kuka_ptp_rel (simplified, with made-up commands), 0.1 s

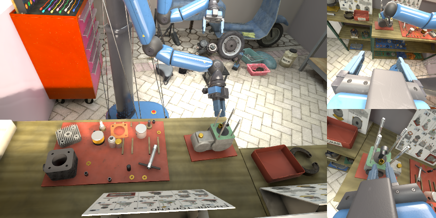R joints -11 15 74 -55 -73 47, 614 -289 161, 43 -71 -56, -56 -69 45, 25. L joints 30 -6 126 63 -111 -68, 408 190 307, 33 -77 -54, -92 -39 0, 94. Torso joints 804. Base. Camera 587 -961 803, -24 65 -72, 90 43 8

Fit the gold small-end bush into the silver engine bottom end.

R: PTP_REL {A1 -0.89, A2 0.58, A3 -4.87, A4 -6.93, A5 0.92, A6 12.18}
